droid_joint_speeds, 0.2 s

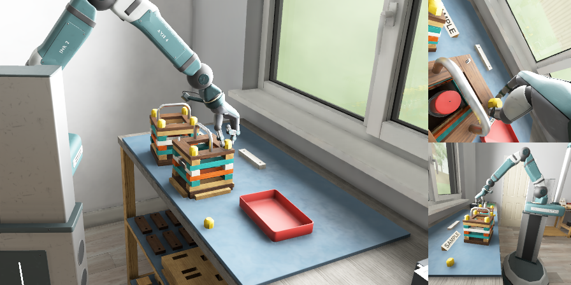R joints 73 28 109 10 -23, 220 -532 177, -24 -4 -97, 57 -81 -11, 11, tips 16 27 124, 16 64 124, 6 44 70. Torso joints 663. Base. Camera -1079 -396 714, 92 -7 -38, -6 -100 3

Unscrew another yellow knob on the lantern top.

[0.06, 0.05, -0.13, 0.22, 0.74, 0.86, -0.004, -0.034, 0.006, -0.007, 0.038, 0.008, 0.000, 0.000, 0.000, 0.000, 0.000, 0.000, 0.00]
